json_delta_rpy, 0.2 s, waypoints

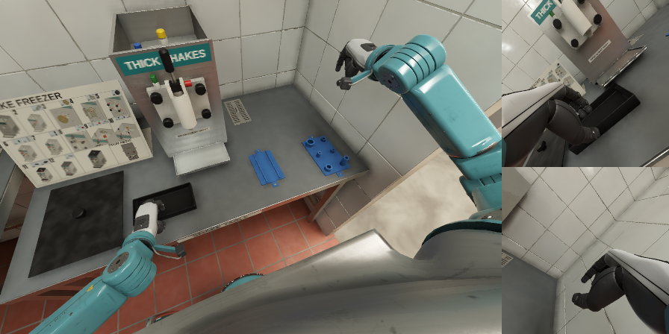R 530 -437 1063, 47 -16 -87, 83 -27 50, 14, tips 15 26 124, 15 68 126, 6 43 74. L 423 165 787, 36 0 -93, -93 -1 -36, 31, tips 15 -23 125, 24 -70 125, 6 -70 125. Base. Camera 138 -25 1344, 53 -20 -82, -35 -94 0

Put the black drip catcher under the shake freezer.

{"right": {"position": {"x": 0.1, "y": 0.0, "z": 0.3}, "thumb": {"thumb_x": -0.1, "thumb_y": 0.1, "thumb_z": 0.0}, "index": {"index_x": -0.2, "index_y": -0.2, "index_z": 0.0}, "middle": {"middle_x": -0.1, "middle_y": 0.0, "middle_z": 0.1}}, "left": {"position": {"x": 2.2, "y": 0.2, "z": -7.0}, "grip": 0.22, "thumb": {"thumb_x": 0.0, "thumb_y": -6.0, "thumb_z": 0.0}, "index": {"index_x": 0.0, "index_y": 5.0, "index_z": 0.0}, "middle": {"middle_x": 0.0, "middle_y": 5.0, "middle_z": 0.0}}}
